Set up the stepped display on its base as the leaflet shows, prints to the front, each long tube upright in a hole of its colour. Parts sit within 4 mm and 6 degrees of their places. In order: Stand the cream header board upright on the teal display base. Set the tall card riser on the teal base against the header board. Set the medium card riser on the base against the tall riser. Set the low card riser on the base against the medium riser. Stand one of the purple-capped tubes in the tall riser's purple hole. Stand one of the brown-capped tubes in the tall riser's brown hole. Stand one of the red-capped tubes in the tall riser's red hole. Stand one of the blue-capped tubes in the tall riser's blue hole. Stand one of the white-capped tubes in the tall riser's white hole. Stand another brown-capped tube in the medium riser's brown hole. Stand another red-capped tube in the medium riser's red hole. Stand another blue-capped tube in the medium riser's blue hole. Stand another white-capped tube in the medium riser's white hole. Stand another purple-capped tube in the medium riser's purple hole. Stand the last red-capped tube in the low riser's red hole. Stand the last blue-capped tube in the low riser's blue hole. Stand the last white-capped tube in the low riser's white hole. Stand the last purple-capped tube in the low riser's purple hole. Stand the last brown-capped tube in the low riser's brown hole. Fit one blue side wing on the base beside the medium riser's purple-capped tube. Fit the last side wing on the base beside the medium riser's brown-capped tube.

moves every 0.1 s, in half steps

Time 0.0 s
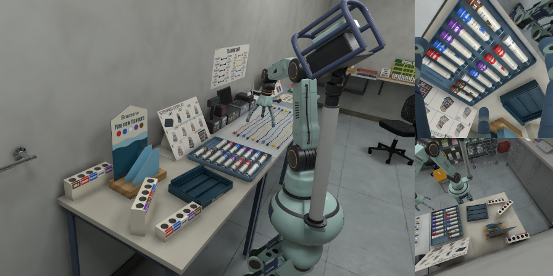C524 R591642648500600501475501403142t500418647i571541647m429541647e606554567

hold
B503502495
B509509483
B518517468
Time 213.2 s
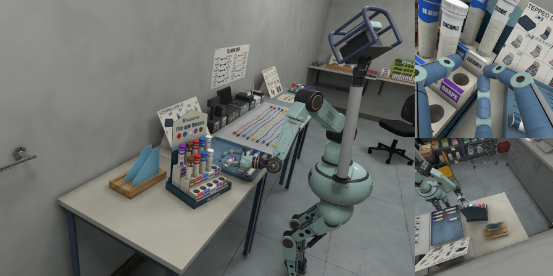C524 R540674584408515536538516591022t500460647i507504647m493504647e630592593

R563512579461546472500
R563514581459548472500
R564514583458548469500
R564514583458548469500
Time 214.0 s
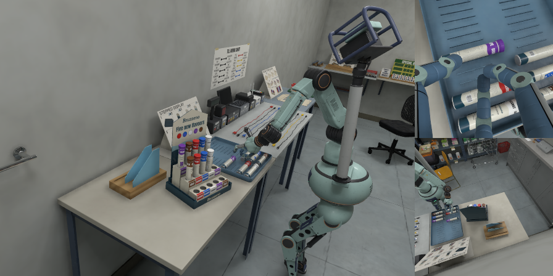C524 R567683622462575553592526529022t500460647i507504647m493504647e641571614

R553520589454548479500
R550522592455548483500
R548524592454548485500
R547524594454548487500
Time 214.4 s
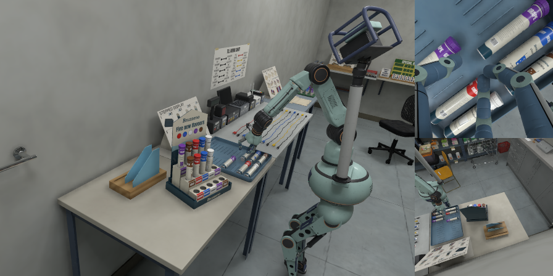C524 R579688642489594532598516486022t500460647i507504647m493504647e645567629

R545526593455550491500
R540524584460544495500
R534520572465538494500
R523514549477526494500
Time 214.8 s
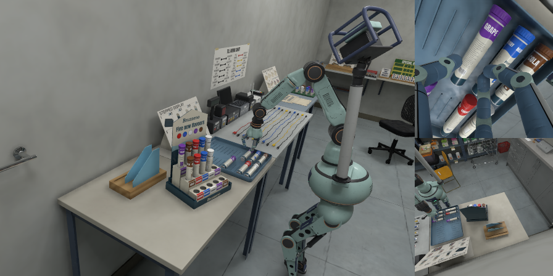C524 R587693659500600506589503454022t500460647i507504647m493504647e646568644

R513510530486516497500
R505504512494508499500
R501500502498502500500
hold
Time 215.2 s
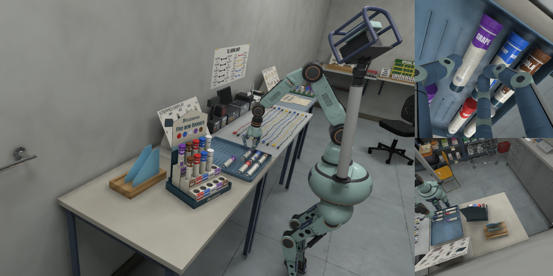C524 R588694661501600501587500450022t500460647i507504647m493504647e645569647

hold
R500506500
R500514500
R502524500
R501534502
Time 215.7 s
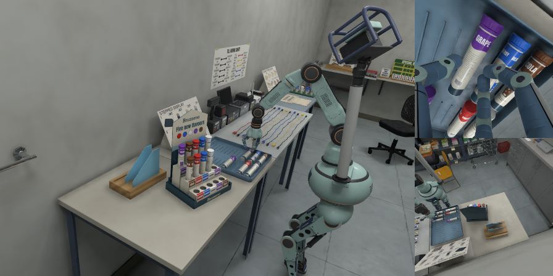C524 R588697661501600502587500450022t500460647i507504647m493504647e644570648

R499538504
R497536503
R498524501
R498514501
